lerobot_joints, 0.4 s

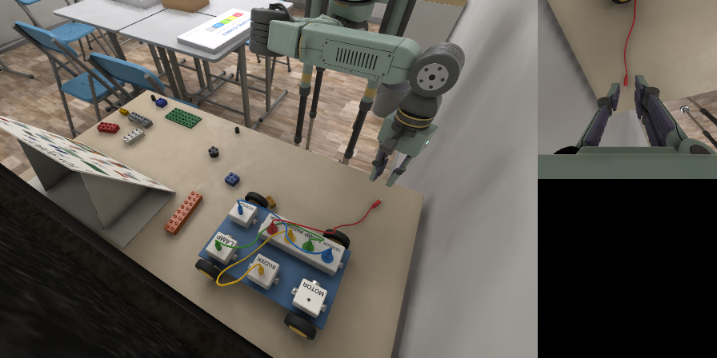R joints 27 106 -82 103 -78 91 102, 679 230 902, 10 4 -99, -40 -91 -7, 24. Torso joints 590. Camera 1122 130 1357, -56 -25 -79, -41 91 0
{"j1.pos": 26.5, "j2.pos": 105.6, "j3.pos": -81.8, "j4.pos": 103.3, "j5.pos": -77.9, "j6.pos": 91.0, "j7.pos": 102.0, "grip.pos": 20, "t1.pos": 590.2}

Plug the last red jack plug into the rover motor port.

{"j1.pos": 22.6, "j2.pos": 100.5, "j3.pos": -88.0, "j4.pos": 101.4, "j5.pos": -76.6, "j6.pos": 88.1, "j7.pos": 112.7, "grip.pos": 20, "t1.pos": 590.3}
